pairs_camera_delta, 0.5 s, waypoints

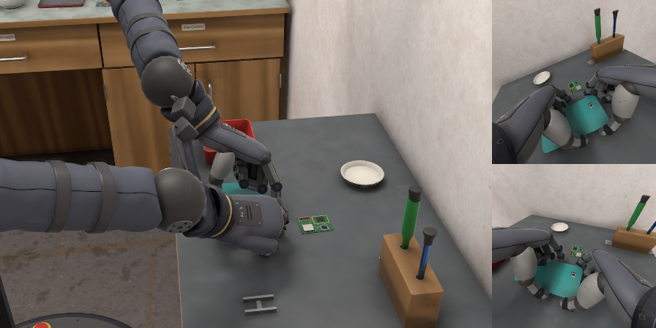R 7 96 927, -7 40 92, 99 -8 11, 44, tips 16 6 125, 15 86 126, 6 44 65, -10 42 58, -21 41 53. L 2 67 961, 5 97 24, -99 8 -11, 46, tips 16 -4 124, 15 -86 125, 6 -45 63, -10 -43 56, -22 -42 51. Base. Camera 1489, -1 -83 -56

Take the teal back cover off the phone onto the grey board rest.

R: position x=+0 y=+1 z=+0 rotation rx=+0.0 ry=+0.1 rz=-0.1 grip=-15 thumb thumb_x=-1 thumb_y=+8 thumb_z=+0 index index_x=+0 index_y=-7 index_z=+0 middle middle_x=+0 middle_y=+1 middle_z=-3 ring ring_x=-1 ring_y=+1 ring_z=-2 little little_x=+0 little_y=+1 little_z=-1 | L: position x=+1 y=+0 z=+0 grip=+11 thumb thumb_x=+0 thumb_y=+9 thumb_z=+0 index index_x=+0 index_y=-11 index_z=+0 middle middle_x=+0 middle_y=+1 middle_z=+2 ring ring_x=+0 ring_y=+1 ring_z=+2 little little_x=+0 little_y=+1 little_z=+1 | base forward=+0 left=+0 turn_left=+0.0
